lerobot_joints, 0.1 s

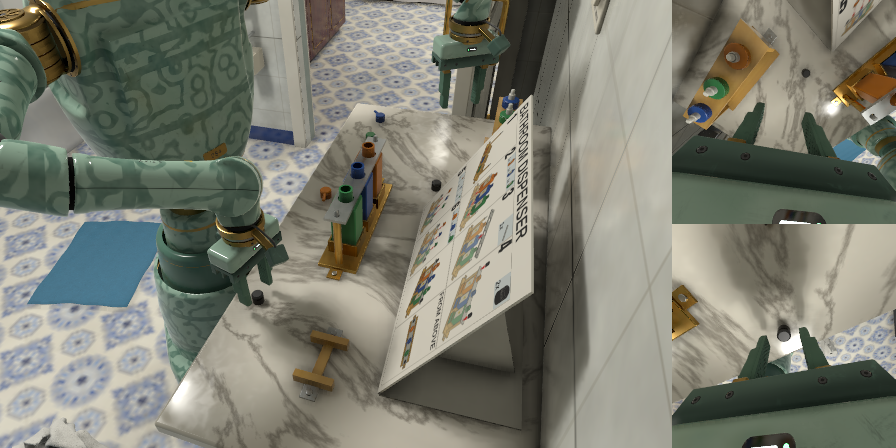R joints 97 38 -112 104 -119 81 -143, 460 -181 34, 0 0 -100, 11 -99 0, 42. L joints 100 51 -89 88 129 -114 35, 533 321 182, 1 1 -100, -63 -78 -1, 53. Torso joints 331. Base. Camera 925 -487 638, -50 55 -66, 76 64 -4
{"right_j1.pos": 97.4, "right_j2.pos": 38.2, "right_j3.pos": -112.3, "right_j4.pos": 103.8, "right_j5.pos": -118.7, "right_j6.pos": 81.3, "right_j7.pos": -142.8, "right_grip.pos": 38, "left_j1.pos": 100.4, "left_j2.pos": 51.3, "left_j3.pos": -89.3, "left_j4.pos": 87.7, "left_j5.pos": 128.9, "left_j6.pos": -114.1, "left_j7.pos": 35.4, "left_grip.pos": 48, "t1.pos": 331.0, "forward.pos": 0.0, "left.pos": 0.0, "turn_left.pos": 0.0}

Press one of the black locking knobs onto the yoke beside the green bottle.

{"right_j1.pos": 95.5, "right_j2.pos": 37.8, "right_j3.pos": -112.7, "right_j4.pos": 102.7, "right_j5.pos": -119.7, "right_j6.pos": 79.6, "right_j7.pos": -142.1, "right_grip.pos": 38, "left_j1.pos": 100.4, "left_j2.pos": 51.3, "left_j3.pos": -89.3, "left_j4.pos": 87.8, "left_j5.pos": 128.9, "left_j6.pos": -114.1, "left_j7.pos": 35.4, "left_grip.pos": 48, "t1.pos": 331.1, "forward.pos": 0.0, "left.pos": 0.0, "turn_left.pos": 0.0}
